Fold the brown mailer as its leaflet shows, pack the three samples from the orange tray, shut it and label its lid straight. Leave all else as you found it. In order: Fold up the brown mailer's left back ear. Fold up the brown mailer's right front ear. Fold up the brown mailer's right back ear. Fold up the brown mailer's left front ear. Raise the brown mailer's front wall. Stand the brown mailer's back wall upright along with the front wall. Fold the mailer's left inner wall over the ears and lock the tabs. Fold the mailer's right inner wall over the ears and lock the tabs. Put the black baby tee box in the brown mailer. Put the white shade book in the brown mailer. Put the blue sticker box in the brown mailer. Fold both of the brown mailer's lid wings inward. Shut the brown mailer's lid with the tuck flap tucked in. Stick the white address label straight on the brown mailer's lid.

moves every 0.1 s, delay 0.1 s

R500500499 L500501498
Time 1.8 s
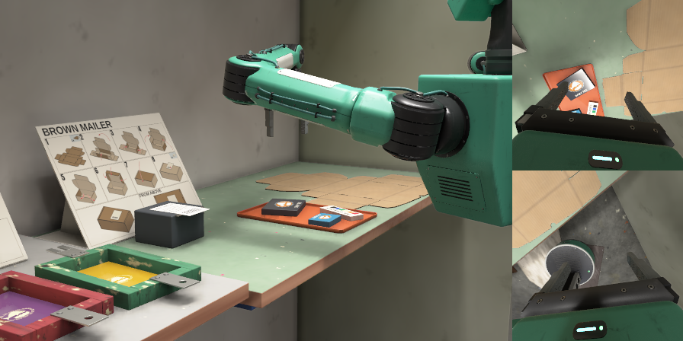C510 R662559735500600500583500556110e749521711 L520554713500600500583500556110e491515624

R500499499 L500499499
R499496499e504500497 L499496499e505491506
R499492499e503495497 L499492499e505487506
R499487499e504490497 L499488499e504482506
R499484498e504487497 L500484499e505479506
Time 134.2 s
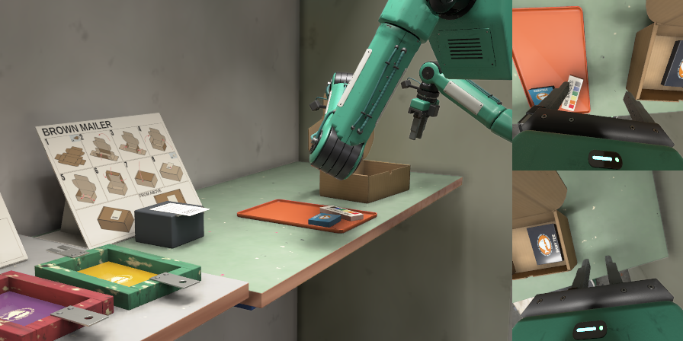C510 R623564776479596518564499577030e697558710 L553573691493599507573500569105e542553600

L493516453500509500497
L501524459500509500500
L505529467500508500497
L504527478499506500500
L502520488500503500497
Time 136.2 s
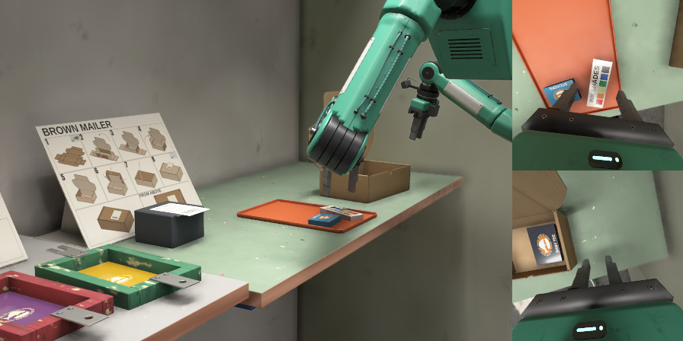C510 R623564776480596518564499577030e697558710 L551587669494599508583500556073e539545570

L500501499500500500497
L500502499
L500502498500500500497
hold
L500501498500500500497
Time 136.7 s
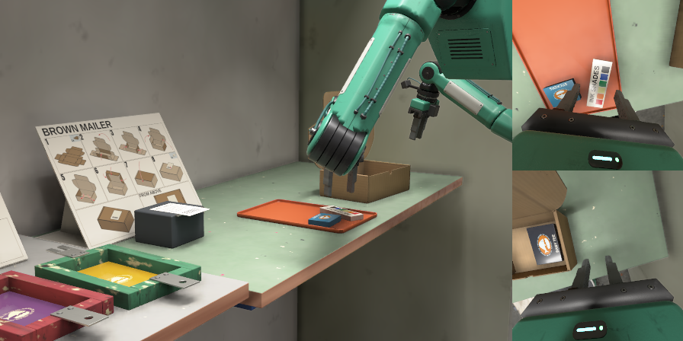C510 R623564776480596518564499577030e697558710 L551588669494600508583500556067e539545570

hold
L499502499501500500497
L500505499
L501509498500499500497
L502514498
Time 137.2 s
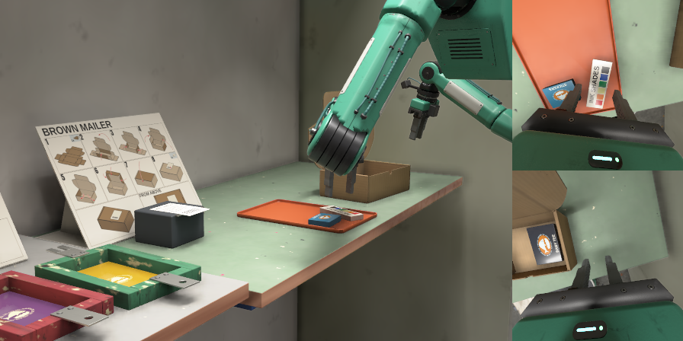C510 R623564776480596518564499577030e697558710 L552589669494599508583500556058e539545570

L502517499500500500497
L502518499
L501517499
L501515499
L501512498
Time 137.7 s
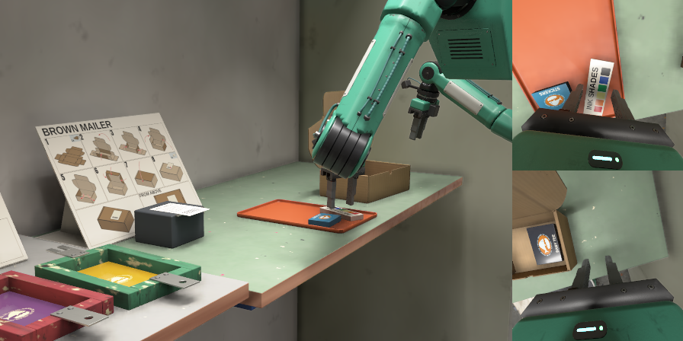C510 R623564776480596518564499577030e697558710 L552597669494599508583500556055e541546569

L500510498
L499508498
L499505499
L500504499
hold
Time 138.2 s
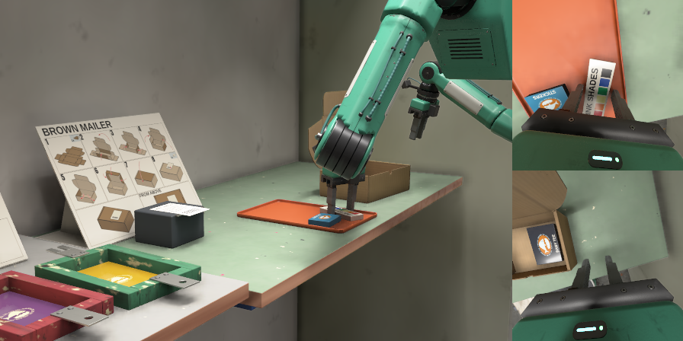C510 R623564776480596518564499577030e697558710 L553600669494599508583500556055e542547569

hold
L499501498501499500497
hold
L499501498500500500497
hold
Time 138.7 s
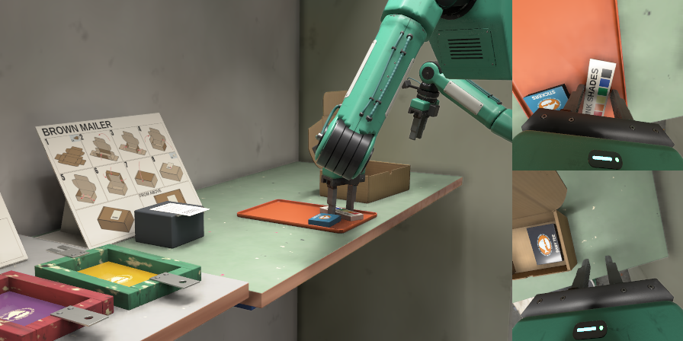C510 R623564776480596518564499577030e697558710 L553601669494599509582500557049e543547569

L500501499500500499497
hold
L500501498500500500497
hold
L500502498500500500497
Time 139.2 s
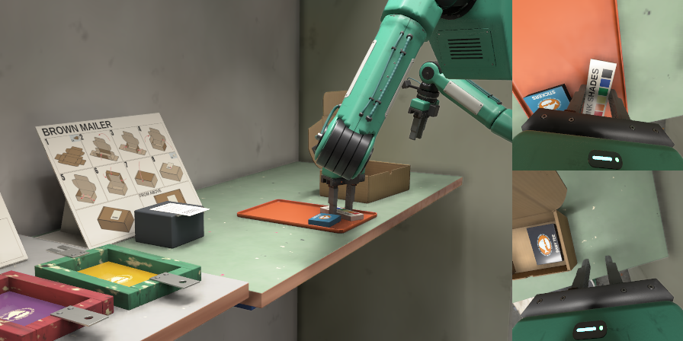C510 R623564776480596518564499577030e697558710 L553600669495600508583500556043e542547569

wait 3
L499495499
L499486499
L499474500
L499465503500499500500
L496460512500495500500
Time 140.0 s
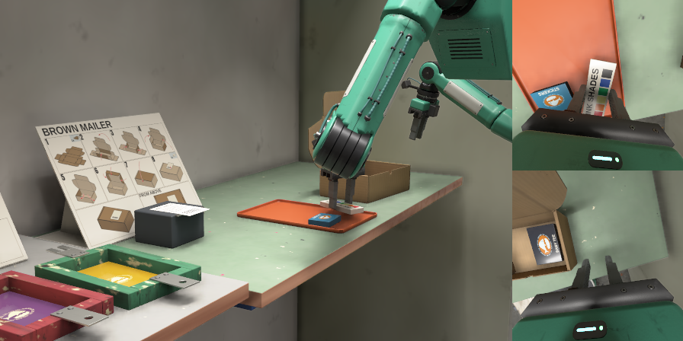C510 R623564776480596518564499577030e697558710 L553594670495600508583500556044e541546570

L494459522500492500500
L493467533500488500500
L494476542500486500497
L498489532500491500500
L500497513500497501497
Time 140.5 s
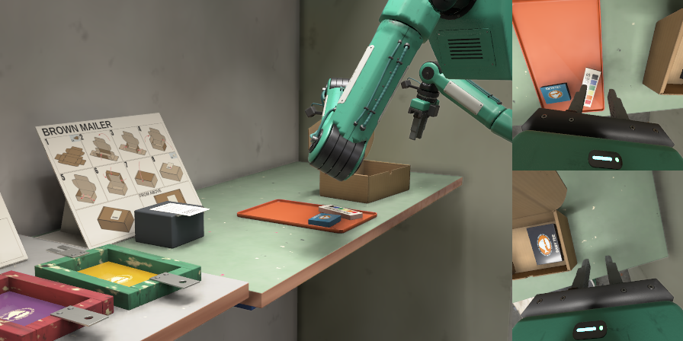C510 R623564776480596518564499577030e697558710 L550575684494600507572499569038e541551589

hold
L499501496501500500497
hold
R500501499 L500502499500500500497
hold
